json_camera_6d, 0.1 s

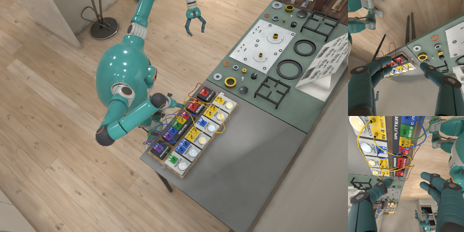R 6 -68 1430, 33 1 94, -89 -33 31, 60, tips 0 -39 145, 12 39 146, -12 38 147. L 142 -529 1657, 22 83 51, 96 -26 1, 60, tips 0 39 145, 12 -38 146, -12 -38 147. Base. Camera 1475, -13 -47 -87
{"right": {"position": [0.006, -0.068, 1.430], "rotation": [-0.310, 0.945, 0.099, -0.892, -0.326, 0.315], "gripper": 0.060, "thumb": [0.000, -0.039, 0.145], "index": [0.012, 0.039, 0.146], "middle": [-0.012, 0.038, 0.147]}, "left": {"position": [0.142, -0.529, 1.657], "rotation": [-0.146, -0.488, 0.861, 0.964, -0.264, 0.014], "gripper": 0.060, "thumb": [0.000, 0.039, 0.145], "index": [0.012, -0.038, 0.146], "middle": [-0.012, -0.038, 0.147]}, "base": [0.000, 0.000, 0.000]}

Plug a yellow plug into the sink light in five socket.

{"right": {"position": [0.005, -0.070, 1.430], "rotation": [-0.309, 0.946, 0.098, -0.892, -0.325, 0.316], "gripper": 0.060, "thumb": [0.000, -0.039, 0.145], "index": [0.012, 0.039, 0.147], "middle": [-0.012, 0.038, 0.146]}, "left": {"position": [0.141, -0.531, 1.657], "rotation": [-0.145, -0.487, 0.861, 0.964, -0.264, 0.012], "gripper": 0.060, "thumb": [0.000, 0.039, 0.145], "index": [0.012, -0.038, 0.146], "middle": [-0.012, -0.038, 0.147]}, "base": [0.000, 0.000, 0.000]}
